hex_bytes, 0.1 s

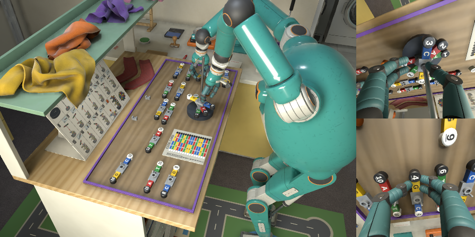R 112 897 1360, -2 99 10, -93 -5 36, 13, tips 0 -15 145, 12 15 146, -12 15 146. L 131 833 1102, -19 97 12, -61 -2 -79, 34, tips 0 29 149, 12 -22 146, -12 -22 146. Base. Camera 930, 0 66 75, 100 0 0

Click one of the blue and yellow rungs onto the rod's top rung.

8197E57487F98097ABFFF8008008008008008008008008008238427CC82381D86CBAD8007C07E2800800800800800800800800800
